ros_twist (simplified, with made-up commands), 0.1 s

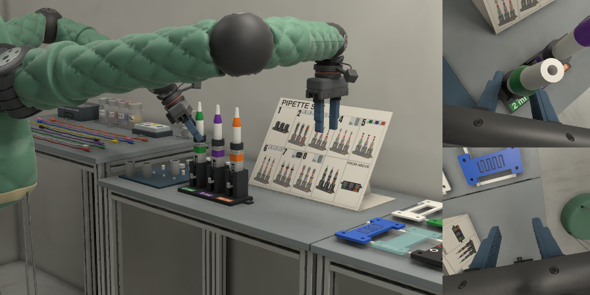R 731 -546 274, 0 0 -100, -100 -7 0, 46. L 748 -24 170, 42 -39 -82, -68 -73 0, 37. Camera -618 -1731 591, 63 75 -20, 76 -65 0

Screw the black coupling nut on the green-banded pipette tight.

right_twist: {linear: {x: 0.005, y: -0.002, z: -0.005}, angular: {x: 0.00, y: 0.00, z: 0.00}}
right_gripper: {position: 0.046}
left_twist: {linear: {x: 0.005, y: 0.004, z: 0.000}, angular: {x: -0.02, y: 0.01, z: -0.82}}
left_gripper: {position: 0.031}
